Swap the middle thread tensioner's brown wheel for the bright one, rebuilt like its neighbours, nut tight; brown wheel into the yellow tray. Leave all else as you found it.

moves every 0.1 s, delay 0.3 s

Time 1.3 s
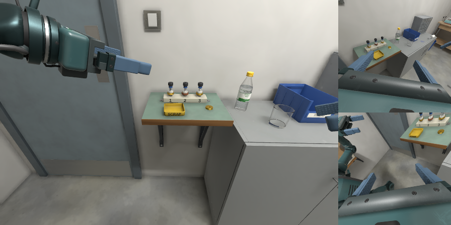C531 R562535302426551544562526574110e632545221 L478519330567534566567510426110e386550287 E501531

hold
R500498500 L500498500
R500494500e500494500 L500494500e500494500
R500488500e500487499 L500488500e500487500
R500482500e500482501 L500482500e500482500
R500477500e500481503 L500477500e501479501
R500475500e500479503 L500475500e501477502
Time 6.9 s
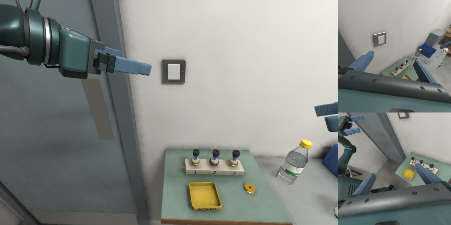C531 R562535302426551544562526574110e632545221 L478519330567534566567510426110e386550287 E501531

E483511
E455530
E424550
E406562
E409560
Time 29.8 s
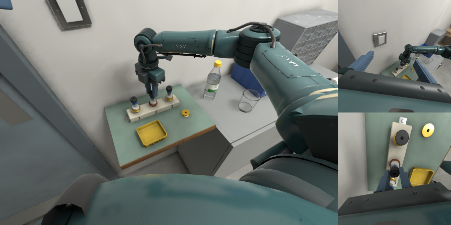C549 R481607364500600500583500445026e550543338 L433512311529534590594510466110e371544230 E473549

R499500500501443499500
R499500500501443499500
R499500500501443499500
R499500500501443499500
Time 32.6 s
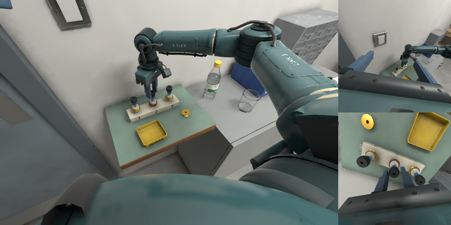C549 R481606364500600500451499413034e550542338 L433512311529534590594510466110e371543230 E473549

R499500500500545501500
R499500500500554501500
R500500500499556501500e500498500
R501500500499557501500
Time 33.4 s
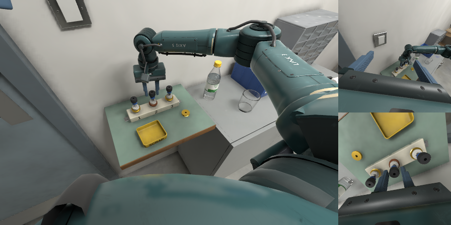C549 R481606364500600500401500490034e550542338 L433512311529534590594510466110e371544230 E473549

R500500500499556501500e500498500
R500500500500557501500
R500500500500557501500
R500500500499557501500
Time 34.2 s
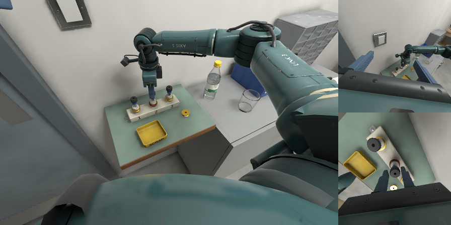C549 R481606364500600500500500600034e550542338 L433512311529534590594510466110e371544230 E473549

R500500500499557501500
R500501500499556501500
R500500500500556501500
R500500500500557500500
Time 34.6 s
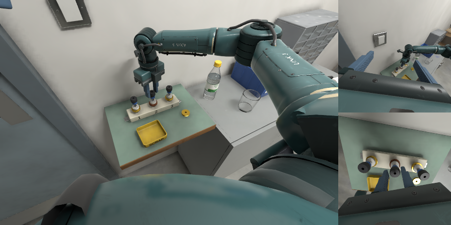C549 R481606364500600500574500567034e550541338 L433512311529534590594510466110e371543230 E473549

R500500500499557501500
R500500500499557501500
R500500500499557501500e500498500
R500500500500556501500
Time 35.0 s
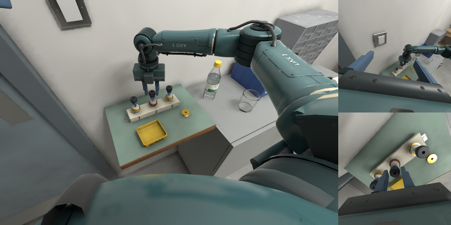C549 R481606364500600500600500490034e550542338 L433512311529534590594510466110e371543230 E473549

R500499500500556501500
R500500500499557501500
R500500500499553501500
R500500500500533500500
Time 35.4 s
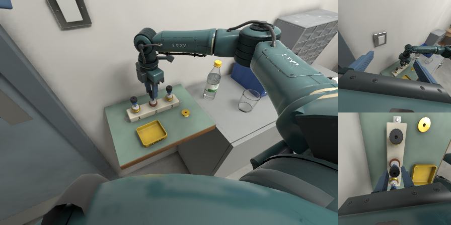C549 R481606364500600500560500420034e550542338 L433512311529534590594510466110e371543230 E473549

R500500500500513500500
hold
hold
R500500500500499500486
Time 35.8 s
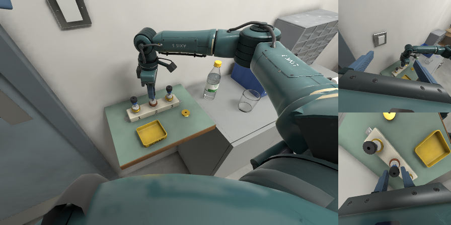C549 R481606364500600500494500400034e550542338 L433512311529534590594510466110e371543230 E473549

hold
hold
hold
R500500499500496500500
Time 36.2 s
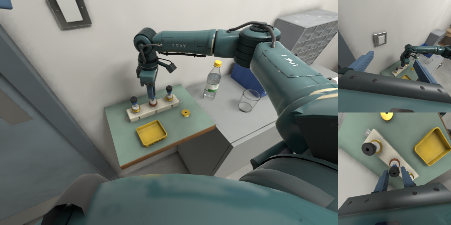C549 R481606364500600500492500400030e550542338 L433512311529534590594510466110e371543230 E473549

R500500499500478500491
R500500499500459499500
R500500499500449499500
R500500499501447499500
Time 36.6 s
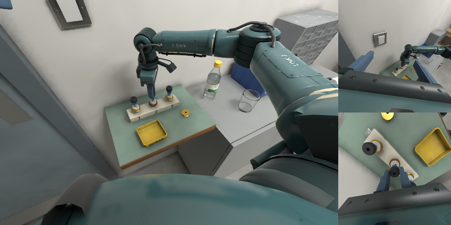C549 R481606364500600500494500400026e550542338 L433512311529534590594510466110e371543230 E473549

R500500500501447499500
R500500500501447499500e500497500
R500500500501447499500
R500500500501447499500
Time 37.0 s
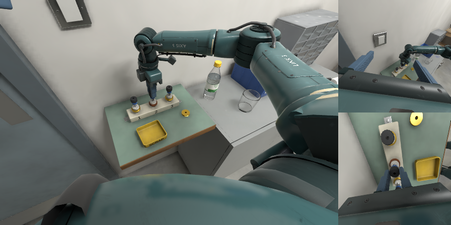C549 R481606364500600500558500419026e550542338 L433512311529534590594510466110e371543230 E473549

R500500500501448499500
R500500500500447499500
R500500500500447499500
R499500500501447499500
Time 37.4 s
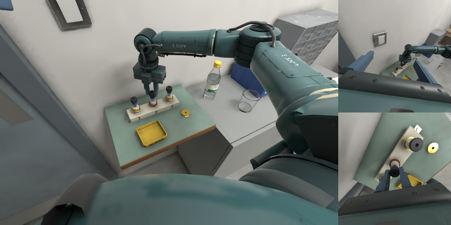C549 R481607364500600500599500483026e550542338 L433512311529534590594510466110e371544230 E473549

R499500500501447499500
R499500500501447499500
R499500500501447499500
R499500500501447499500
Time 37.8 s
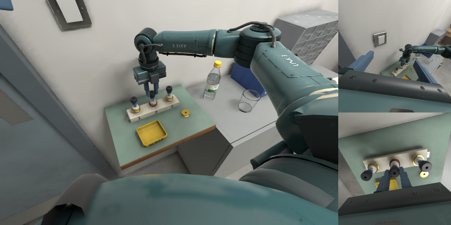C549 R481607364499600499582501557026e550542338 L433512311529534590594510466110e371544230 E473549

R499500500501447499500
R499500499501447499500
R499499499502447499500
R499499499501447500500e501497500
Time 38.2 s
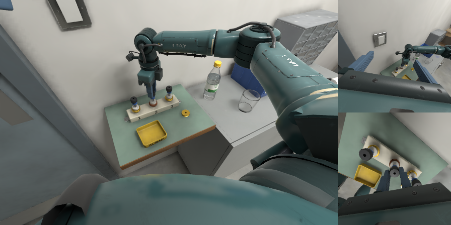C549 R481607364500600499518501598026e550542338 L433512311529534590594510466110e371544230 E473549

R499499499501447500500
R499499499501447500500
R499499499501447500500
R499499499501447499500
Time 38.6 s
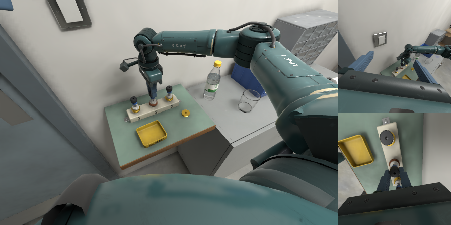C549 R481607364500600499444501583026e550542338 L433512311529534590594510466110e371544230 E473549

R499499499501447499500
R499499499500447499500
R499499499500447499500
R500499499500447499500
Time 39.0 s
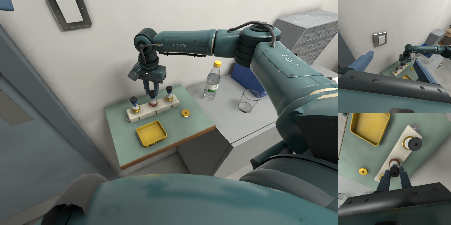C549 R481607365500600500402500519026e550542338 L433513311529534590594510466110e371544230 E473549

R500499499501447499500
R500499499501451499500
R500499499501469499500
R500499499501488499500
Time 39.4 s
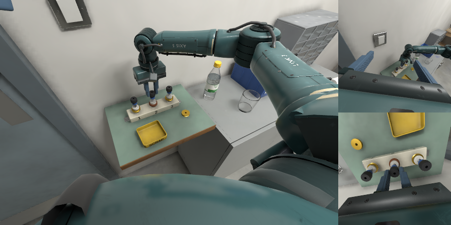C549 R481607364499600500417499445026e550542338 L433513311529534590594510466110e371544230 E473549

hold
hold
R500500499500500499510
R500500499500500499508
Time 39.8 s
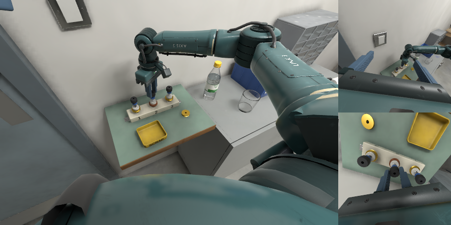C549 R481606364499600500451499413026e550542338 L433513311529534590594510466110e371544230 E473549

hold
hold
R500500500500504500500
R500499500500522501500
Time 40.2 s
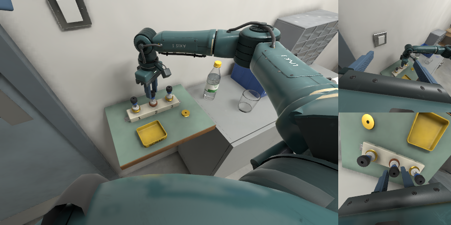C549 R481606364500600499452499412034e550542338 L433512311529534590594510466110e371544230 E473549

R500499500500541501500e501497500
R500500501500551501500
R500500500499553501500
R500500500499553501500
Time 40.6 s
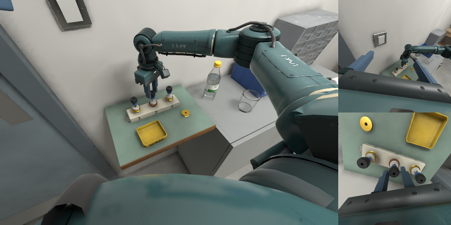C549 R481606364500600500441500420034e550542338 L433513311529534590594510466110e371544230 E473549

R500500500499553501500
R500500500500553501500
R500500500500553500500e500496500
R500500500499553501500
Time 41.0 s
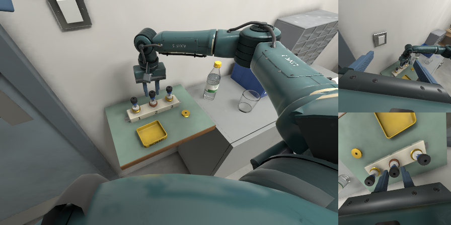C549 R481607364500600500401500483034e550542338 L433513311529534590594510466110e371544230 E473549

R500500500499553501500
R501500500499553501500
R500500500500552501500
R500500500500552501500
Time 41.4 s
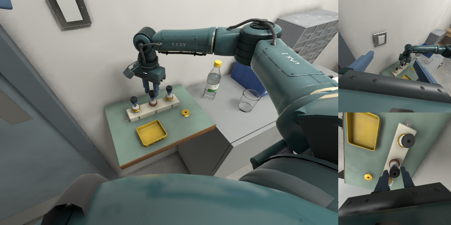C549 R481606364500600500418500557034e550541338 L433512311529534590594510466110e371543230 E473549

R500500500499553501500
R500500500499553501500
R500500500500553501500
R500500500500553500500e499498500
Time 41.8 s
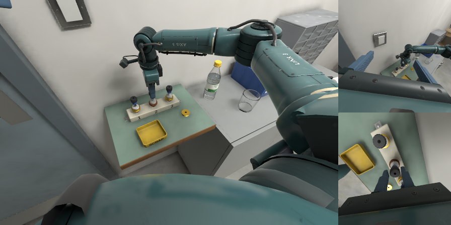C549 R481606364500600500482500598034e550541338 L433512311529534590594510466110e371543231 E473549

R500500500499553501500
R499500500499553501500
R500501500499553501500
R500500500500552501500
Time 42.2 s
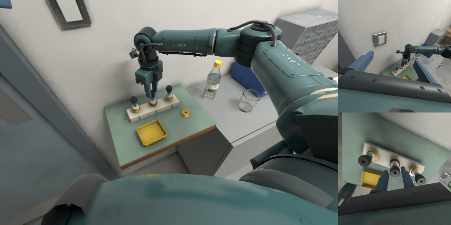C549 R481606364500600500556500583034e550542338 L433512311529534590594510466110e371543230 E473549

R500500500500553500500e500496500
R500500500499553500500
R500499500499553501500
R500500500500553501500
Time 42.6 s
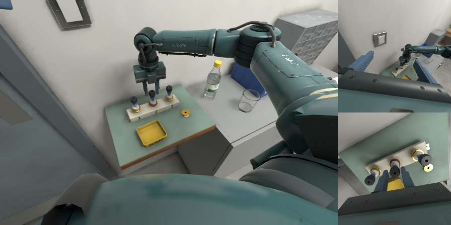C549 R481606364500600500598500519034e550542338 L433512311529534590594510466110e371544230 E473549

R500500500500553501500
R500500500499552501500
R500500500499552501500
R500500500500553501500
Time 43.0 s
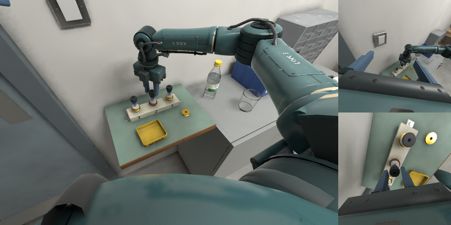C549 R481605364500600500583500444034e550541338 L433511311529534590594510466110e371543231 E473549

R500500500500550500500
R500500500499531500500
R500500500499511500500
R500500500500502500500
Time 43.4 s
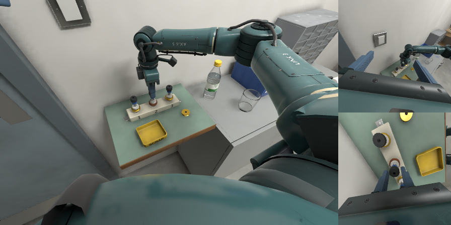C549 R481605364500600500520500402034e550541338 L433511311529534590594510466110e371543231 E473549

hold
hold
R500500500500500500486
hold
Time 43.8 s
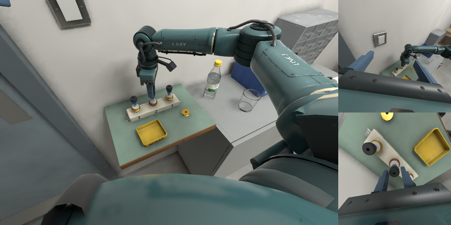C549 R481605364500600500492500400034e550541338 L433511311529534590594510466110e371543231 E473549

hold
hold
R500500499500496500500
R500500499500477500492
R500500499500457499500
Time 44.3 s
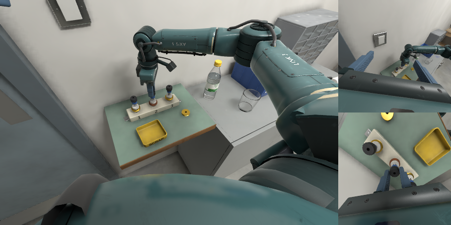C549 R481605364500600500492500400026e550541338 L433511311529534590594510466110e371543231 E473549

R500500499500447499500e499496500
R500500499501445499500
R500500500501445499500
R500500500500445499500
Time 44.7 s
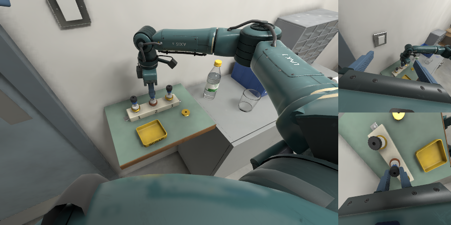C549 R481605364500600500524500403025e550541338 L433511311529534590594510466110e371543231 E473549

R500500500500445499500
R500500500501445499500
R500500500501445499500
R500500500501445499500
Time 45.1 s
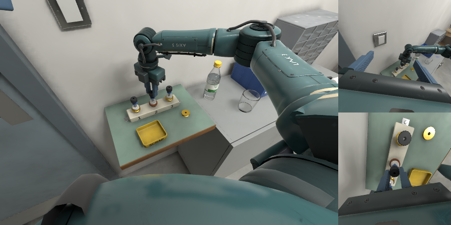C549 R481606364500600500587500450025e550542338 L433512311529534590594510466110e371544230 E473549

R499500500500445499500
R499500500501444499500
R499500500501445499500
R499500500501449499500
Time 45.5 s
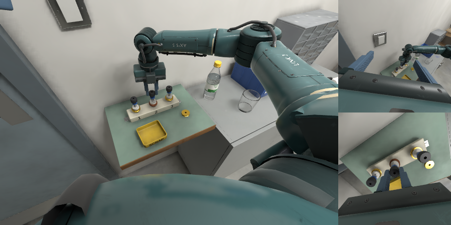C549 R481606364500600500596500529025e550542338 L433512311529534590594510466110e371544230 E473549

R499498500501467499500
R499496500
hold
hold
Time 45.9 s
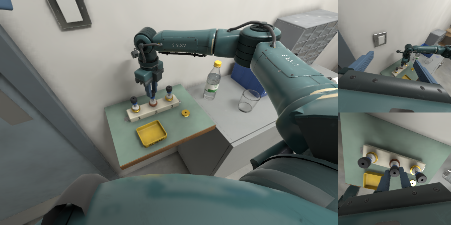C549 R481606364500600500547500588025e550542338 L433512311529534590594510466110e371544230 E473549

R501500500500500500500
hold
hold
hold
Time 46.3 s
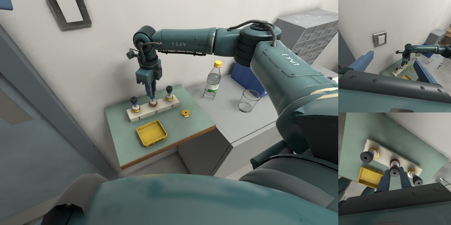C549 R481605364500600500537500593025e550542338 L433512311529534590594510466110e371544230 E473549

R503495498500503500500
R506492495500506500500
R509496492500510500500
R512504490499514500500
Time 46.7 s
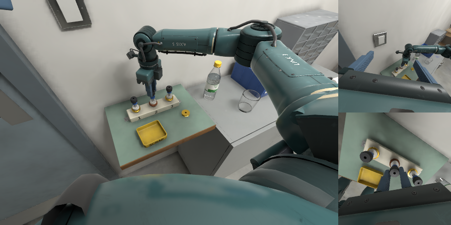C549 R481605364500600500537500593025e550542338 L433512311529534590594510466110e371544230 E473549

R516512488499517500500
R519519486500518500500e520505497
R517523486500519501500e518504497
R513526489500519501500e514507497
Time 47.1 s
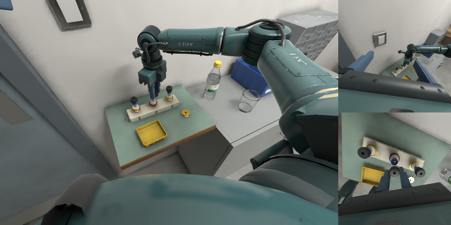C549 R485604361500600500552500585025e555541338 L433512311529534590594510466110e371544230 E473549

R509528493499518500500e506512498
R506531495499518500500
R504529497500517500500
R502526498500514500500
